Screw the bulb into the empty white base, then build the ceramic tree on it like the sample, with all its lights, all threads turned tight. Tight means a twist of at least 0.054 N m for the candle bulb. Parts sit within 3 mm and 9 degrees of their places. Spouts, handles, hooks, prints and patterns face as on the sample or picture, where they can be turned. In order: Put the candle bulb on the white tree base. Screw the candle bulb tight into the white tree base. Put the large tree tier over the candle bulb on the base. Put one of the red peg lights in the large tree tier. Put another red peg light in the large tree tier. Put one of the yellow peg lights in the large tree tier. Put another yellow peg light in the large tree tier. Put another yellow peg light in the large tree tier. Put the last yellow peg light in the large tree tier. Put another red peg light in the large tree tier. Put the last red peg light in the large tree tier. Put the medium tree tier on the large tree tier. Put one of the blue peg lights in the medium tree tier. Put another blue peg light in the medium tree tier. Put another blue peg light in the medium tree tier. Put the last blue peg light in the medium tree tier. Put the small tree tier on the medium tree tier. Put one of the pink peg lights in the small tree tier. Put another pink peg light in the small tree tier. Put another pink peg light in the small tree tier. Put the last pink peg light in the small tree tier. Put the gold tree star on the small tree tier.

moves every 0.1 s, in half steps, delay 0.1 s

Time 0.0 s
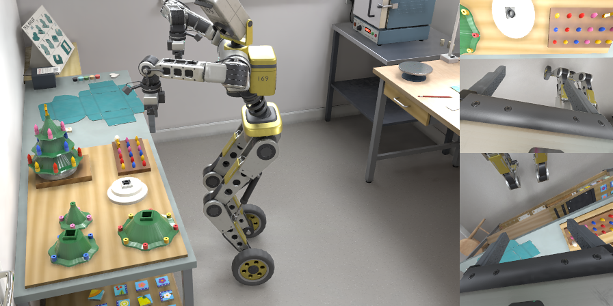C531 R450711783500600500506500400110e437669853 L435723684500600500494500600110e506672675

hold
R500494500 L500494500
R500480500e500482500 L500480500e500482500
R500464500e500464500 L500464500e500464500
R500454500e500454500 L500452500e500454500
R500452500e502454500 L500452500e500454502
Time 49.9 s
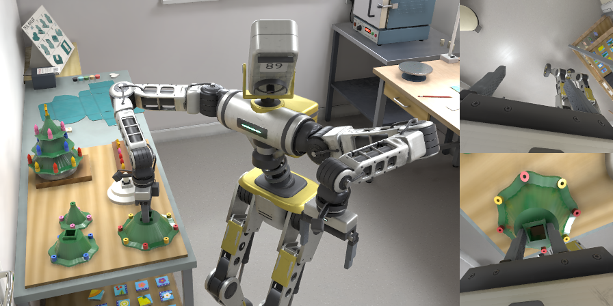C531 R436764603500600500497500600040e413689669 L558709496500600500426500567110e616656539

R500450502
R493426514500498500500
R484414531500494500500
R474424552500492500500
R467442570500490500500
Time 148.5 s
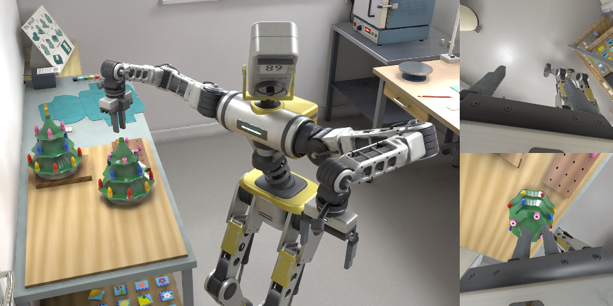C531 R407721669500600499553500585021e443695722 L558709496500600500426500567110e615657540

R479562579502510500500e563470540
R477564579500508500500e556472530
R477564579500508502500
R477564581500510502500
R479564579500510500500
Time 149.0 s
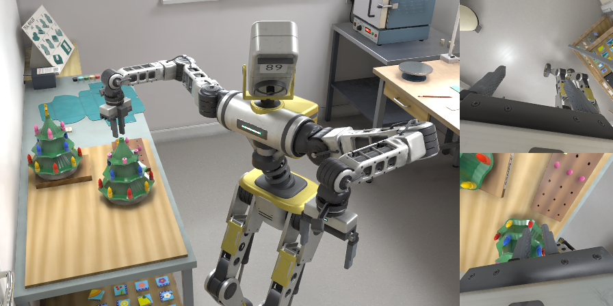C531 R401738691500600500560500580021e458689732 L558708496500600500426500567110e615657539

R479564579500508500500
R477564579502508502500e510508505
R479564577502510502500e504512502
R479568573500508500500e498512500 Le502502500
R482564563500506500500e488510495
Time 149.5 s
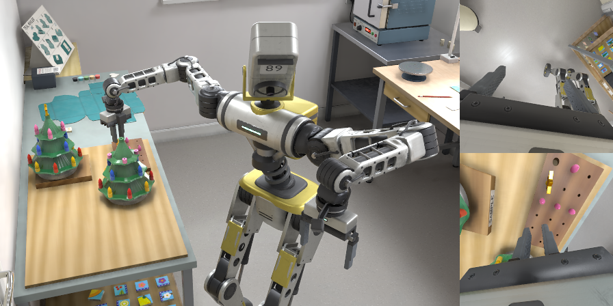C531 R394756712500600500567500574021e463690733 L558709496500600500426500567110e615658540

R487556541500504500500e488508495
R495538522502504502500e494508498
R497516508502502502500
hold
hold
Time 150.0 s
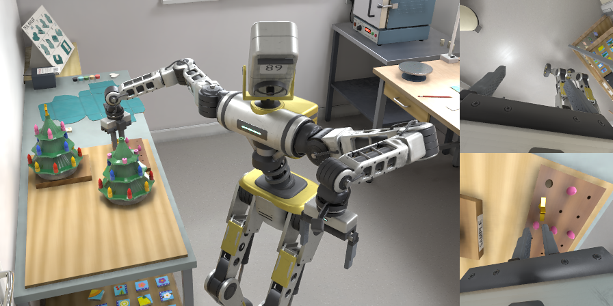C531 R392767721500600500569500572021e461693733 L558709496500600500426500567110e615658539

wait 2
R500522498
R500542498
R500536498
R500518500
R500506500
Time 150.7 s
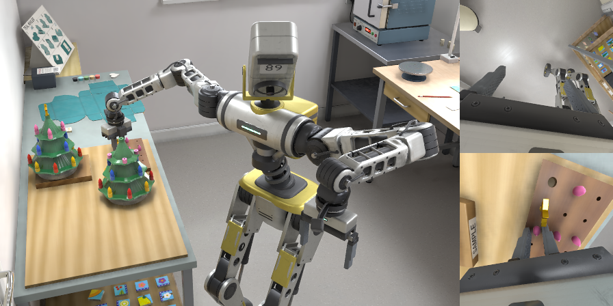C531 R392773720500600500569500572021e459693732 L558708496500600500426500567110e615658539

R500502500
hold
R500500500500500500479
hold
hold
hold
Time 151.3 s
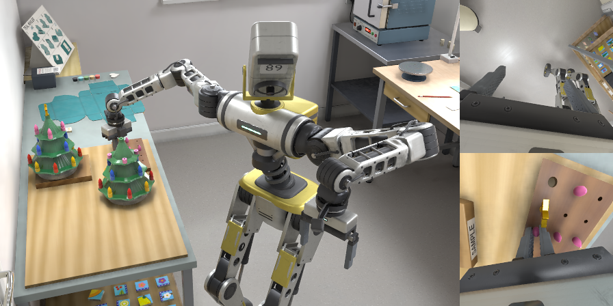C531 R392774720500600500569500572012e459693732 L558709496500600500426500567110e615658539

R500496500
R500472498
R503446492e518492507
R508426474498502500500e518494507
R515416453498506498500e516490507
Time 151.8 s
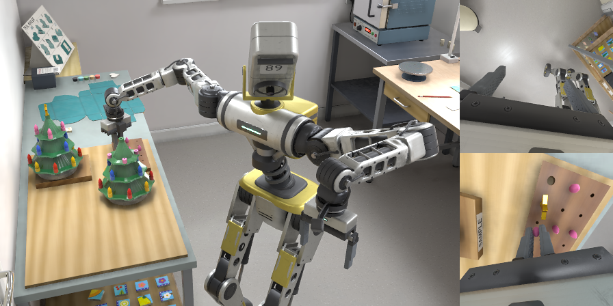C531 R392766719500600500569500572012e460692733 L558709496500600500426500567110e615658539

R518418435500508498500e510488505
R521428423500508500500
R524432417500510500500
R524436415500510498500
R524436415500508498500
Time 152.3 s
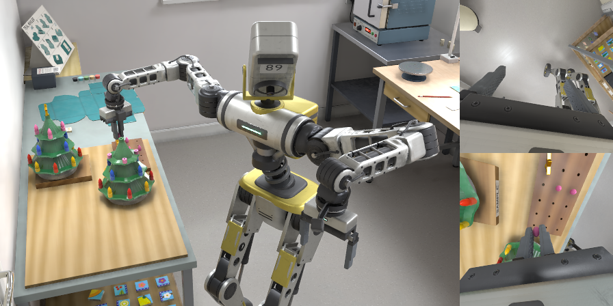C531 R398745700499600500575500566012e463689733 L558708496500600500426500567110e615657539

R524436415498508500500e471504488
R524436415498510500500e461508481
R524436415500510498500e453498477
R524436415500510498500e450484473
R524438415498510500500
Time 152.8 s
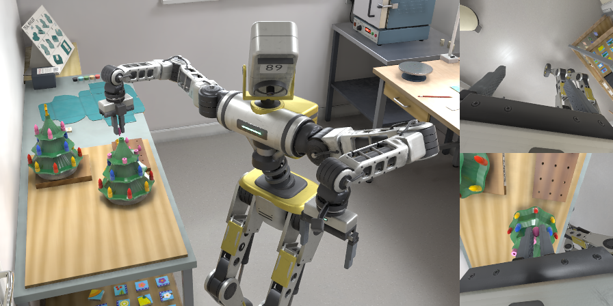C531 R405727676500600500580500560012e453689729 L558708496500600500426500567110e615657539

R524438415498510500500
R524440415500508498500
R526454412500510498500
R526478412500510500500
R518530435500508500500
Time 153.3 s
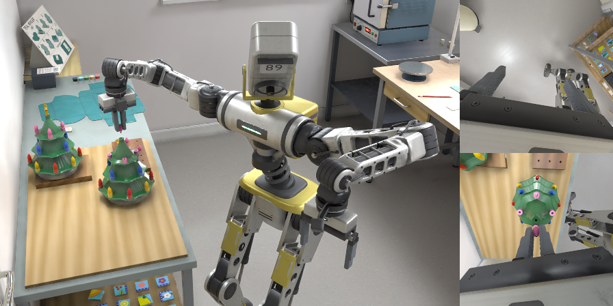C531 R412712653500600500585500552012e435688716 L558709496500600500426500567110e615657539

R508578464
R503586488498502500500
R500566498
R500534500
R500510500
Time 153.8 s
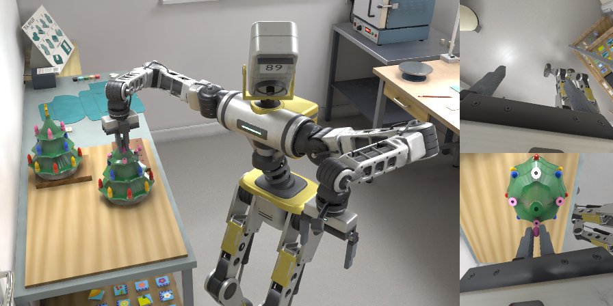C531 R414729646500600500587500550012e433688714 L558708496500600500426500567110e615657539

hold
R500500502
R500502502
R500510500
R500518500
R500520500
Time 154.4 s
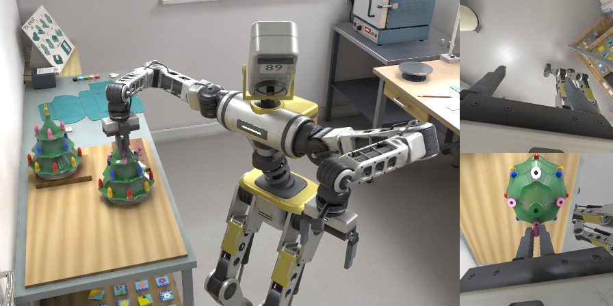C531 R414730646500600500587500550012e433688714 L558709496500600500426500567110e615657539

R500516500
R500510498
hold
R500500500
hold
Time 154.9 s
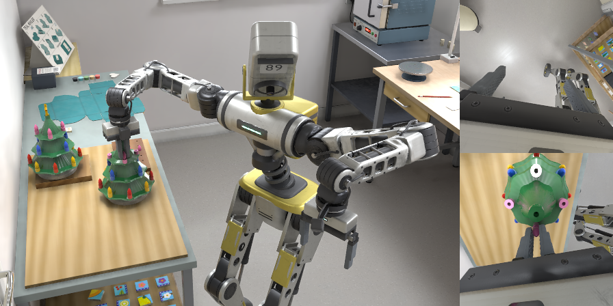C531 R414733646500600500587500550012e434688714 L558709496500600500426500567110e615658539

R500500500
R500504500
R500510500500500500510
R500508500500500500509
hold
hold
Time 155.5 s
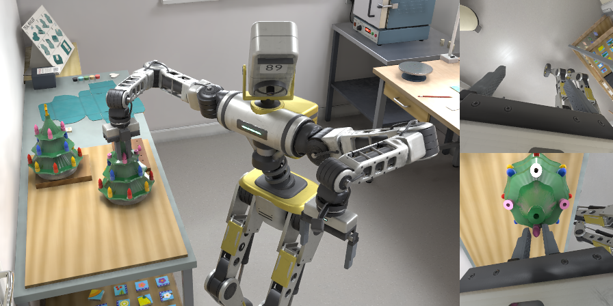C531 R414735646500600500587500550021e434688715 L558709496500600500426500567110e615657539

R500496500
R500474500
R500446500
R500420506
R497410516
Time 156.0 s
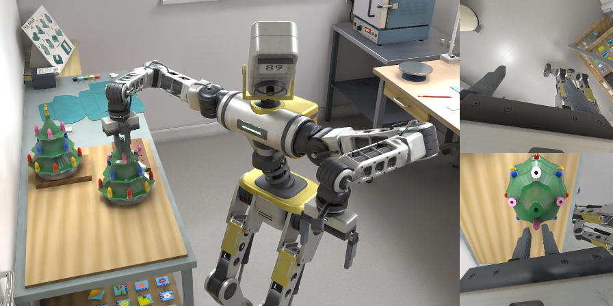C531 R414727646500600500587500550021e433688714 L558709496500600500426500567110e615657539

R493434546
R489470575e541498543
R486510591500498500500e566502561
R486540593e580494562
R486554591e584482556
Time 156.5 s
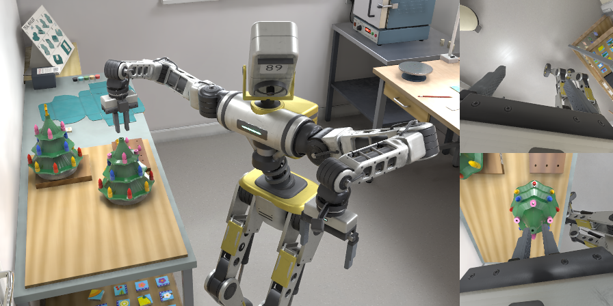C531 R411718663500600499586501551021e441688721 L558709496500600500426500567110e615658539

R488554591e579480543
R486554591
R486554591502498500500
R486554589
R486554589
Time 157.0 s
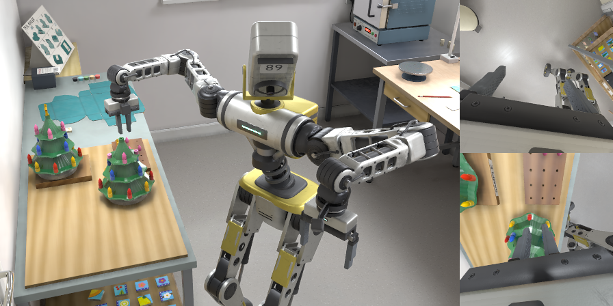C531 R407733688500600500586500551021e461684733 L558709496500600500426500567110e615657539

R488554589e539508513
R488554589500498500500
R486556587
R486562583
R489572573
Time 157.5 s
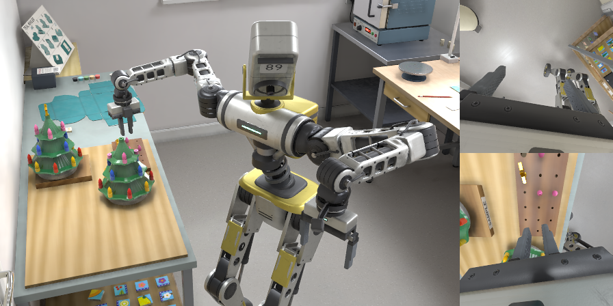C531 R403748712501600500585500552021e471685736 L558709496500600500426500567110e616657539

R490578559e494518500
R494572536e494522500
R497558516
R500532506
hold
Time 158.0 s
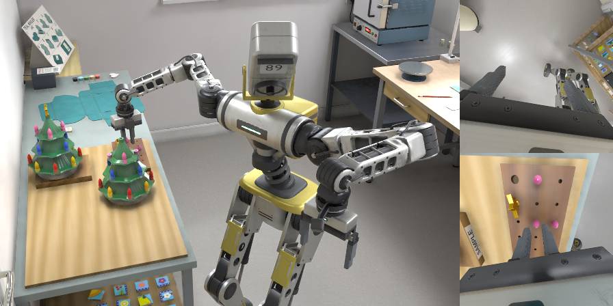C531 R402767723501600500585500552021e469689735 L558708496500600500426500567110e615658539

hold
hold
R500520498
R500540498
R500536498
R500520500
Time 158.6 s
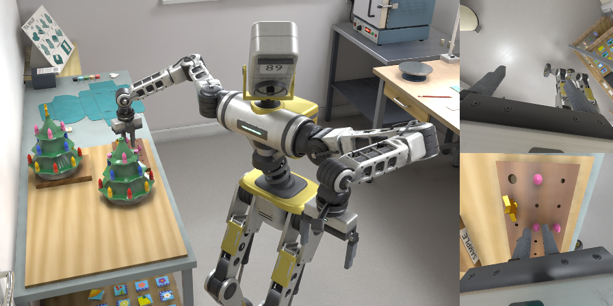C531 R402771723500600500585500552021e468690735 L558709496500600500426500567110e615658539

R500508500
hold
hold
R500500500500498500479
hold
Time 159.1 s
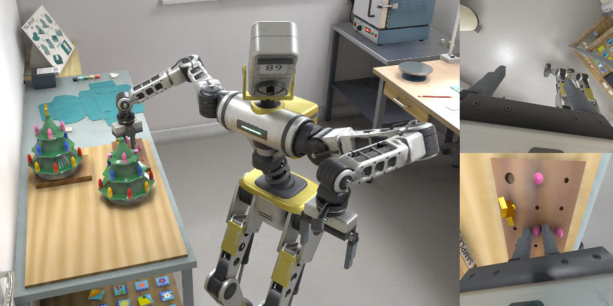C531 R402774723500600500585500552021e467690735 L558709496500600500426500567110e615658539

hold
hold
R500496500
R500476498e512500503
R501454492
R504440470
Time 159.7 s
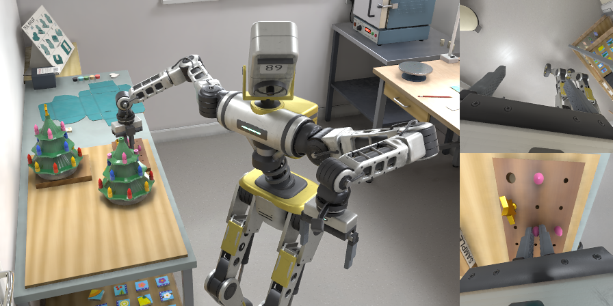C531 R402772723500600500585500553012e468690735 L558708496500600500426500567110e615657539

R506432446
R507434430e502488500
R507440424e492496497
R505442420
R508444418
